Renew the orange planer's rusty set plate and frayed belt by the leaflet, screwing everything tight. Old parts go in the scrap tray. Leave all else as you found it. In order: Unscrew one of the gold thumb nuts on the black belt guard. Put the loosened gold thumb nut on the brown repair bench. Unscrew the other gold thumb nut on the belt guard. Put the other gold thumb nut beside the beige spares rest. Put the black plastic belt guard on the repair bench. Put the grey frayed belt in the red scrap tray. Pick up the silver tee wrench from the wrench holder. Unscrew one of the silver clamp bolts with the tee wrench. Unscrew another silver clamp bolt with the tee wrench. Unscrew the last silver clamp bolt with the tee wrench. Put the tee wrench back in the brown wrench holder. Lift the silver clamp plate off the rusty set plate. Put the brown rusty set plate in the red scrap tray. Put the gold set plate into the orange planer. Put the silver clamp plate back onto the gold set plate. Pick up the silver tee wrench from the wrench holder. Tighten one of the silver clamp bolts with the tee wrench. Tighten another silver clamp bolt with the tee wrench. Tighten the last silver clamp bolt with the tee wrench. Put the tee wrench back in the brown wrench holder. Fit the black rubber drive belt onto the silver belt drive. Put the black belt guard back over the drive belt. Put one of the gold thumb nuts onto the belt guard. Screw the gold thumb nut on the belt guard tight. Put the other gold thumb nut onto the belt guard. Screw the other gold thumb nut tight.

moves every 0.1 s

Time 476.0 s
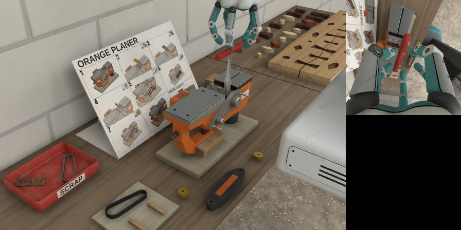C533 R538593487500600500527500404055t500465647i534489647m521528647r479529646l467489647e579470415

R501518500
R501525500
R501523499500509500500
R500512498500527500500
R498502498501542500500
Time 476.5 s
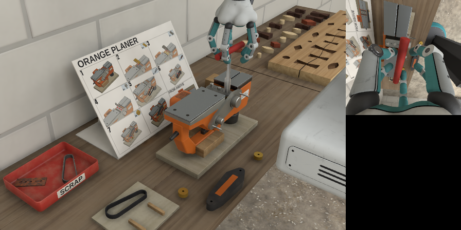C533 R538603487500600500503500400055t500465647i534489647m521528647r479529646l467489647e576472421

R498499497501550500500
R497499498500552501500
R497499499500553501500
R497500500500553500500
R497500501500553500500
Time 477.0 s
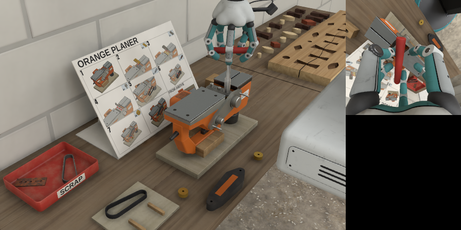C533 R536603486500600500426500433055t500465647i534489647m521528647r479529646l467489647e576472421

R497499501500553500500
R498499502500553500500
R498499503500553501500
R499499503500553501500
R500499503500553500500
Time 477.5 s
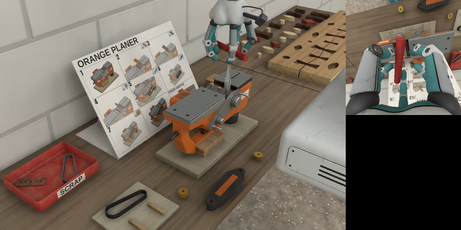C533 R535603487500600500403500524055t500465647i534489647m521528647r479529646l467489647e575473422

R501499503499553500500
R502499504500552500500
R502500504500553500500
R503500503500553501500
R504499502500553501500
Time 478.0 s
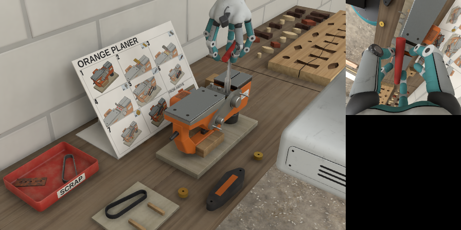C533 R535603490500600500475500597055t500465647i534489647m521528647r479529646l467489647e574473423

R504499502500553500500
R505499501500553500500
R505500501500553500500
R505499500500553500500
R505499499500553500500
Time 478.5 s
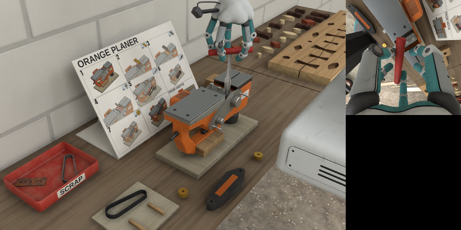C533 R537603490500600500559500580055t500465647i534489647m521528647r479529646l467489647e575473424

R505499498500553500500
R505499498500553500500
R504499497500553500500
R504499496500552500500
R503499496500552500500
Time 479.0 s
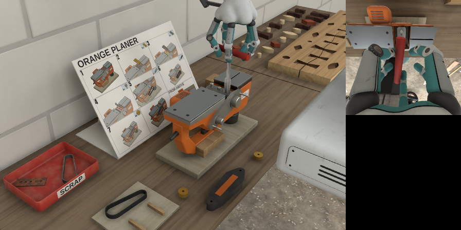C533 R539603489500600500599500486055t500465647i534489647m521528647r479529646l467489647e576473423

R502500496501553500500
R502500496501551500500
R501499496500544500500
R501499497500527500500
R501499499500510500500
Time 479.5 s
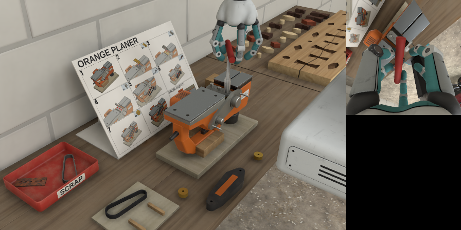C533 R539603488500600500565500424055t500465647i534489647m521528647r479529646l467489647e576472422

hold
hold
R501481499
R501465499500498500500
R501470499500489500500
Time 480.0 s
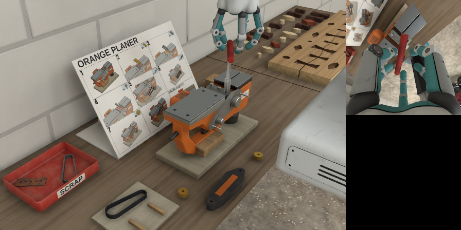C533 R539594488500600501567500426055t500464647i534489647m521528647r479529646l467489647e579470417

R500487499500478500500
R499497500500464500500
R499499501500453500500
R500499500500447500500
R500499500500446500500
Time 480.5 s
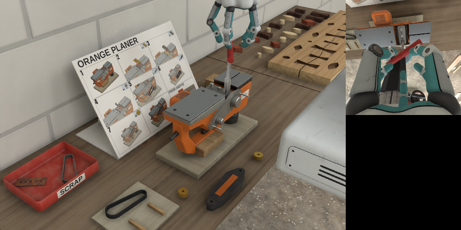C533 R538592488500600500600500494055t500464647i534489647m521528647r479529646l467489647e579470416

R500499500500447500500
R500500500500447500500
R500500500500447500500
R500499500500446500500
R500499500500446500500
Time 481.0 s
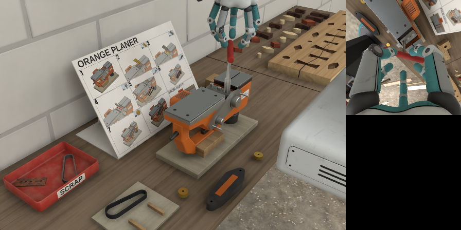C533 R538592488500600500559500580055t500464647i534489647m521528647r479529646l467489647e579470416

R500499499500447500500
R499499499500447500500
R499499500500447500500
R500500500500446500500
R500500500500446500500
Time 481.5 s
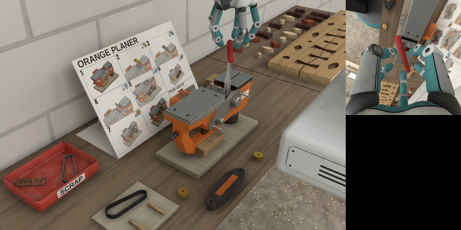C533 R537592488500600500475500597055t500464647i534489647m521528647r479529646l467489647e579470416

R500499500500447500500
R500499500500447500500
R500500499500447500500
R500500499500447500500
R499499500501446500500
